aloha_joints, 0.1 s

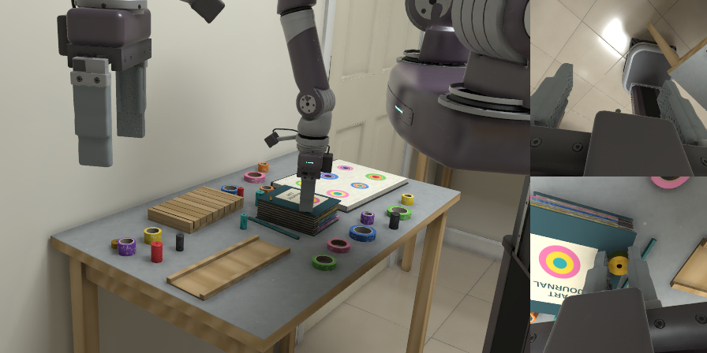R joints 28 53 39 107 0 -20 155, 260 -294 66, 0 0 -100, 5 100 0, 21. L joints 20 37 -4 100 0 47 -20, 466 339 361, 0 0 -100, 0 -100 0, 94. Torso joints 879. Base. Camera 284 873 515, 6 -95 -32, -99 -8 6
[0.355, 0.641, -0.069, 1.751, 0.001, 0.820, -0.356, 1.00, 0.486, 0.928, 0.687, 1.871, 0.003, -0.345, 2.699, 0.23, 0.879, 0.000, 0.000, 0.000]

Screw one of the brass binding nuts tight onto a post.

[0.354, 0.641, -0.070, 1.750, 0.000, 0.821, -0.355, 1.00, 0.484, 0.935, 0.687, 1.861, 0.005, -0.343, 2.810, 0.00, 0.879, 0.000, 0.000, 0.000]
